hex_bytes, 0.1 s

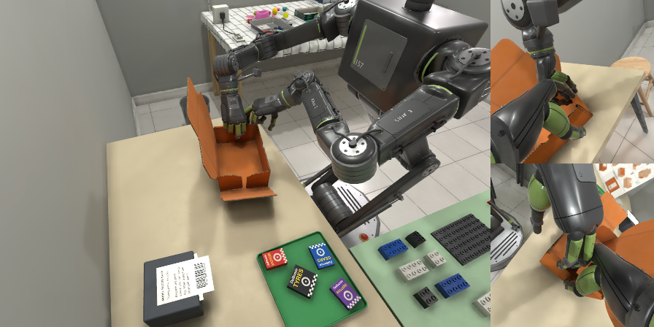R -24 579 707, -4 99 14, 27 14 -95, 19, tips 15 29 124, 23 62 125, 6 64 125, -10 41 66, -21 39 59. L 50 552 710, -19 98 4, 97 19 -12, 67, tips 15 -4 125, 23 -85 126, 6 -89 125, -10 -40 66, -22 -39 60. Base. Camera 1415, 0 73 69, 100 -1 0

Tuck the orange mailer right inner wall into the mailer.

80A7F47DC800800800E1C8008008008007EF8018007E88048008008008008008008008008008008008005418008008008027F1801800800800800800800800800800800800800
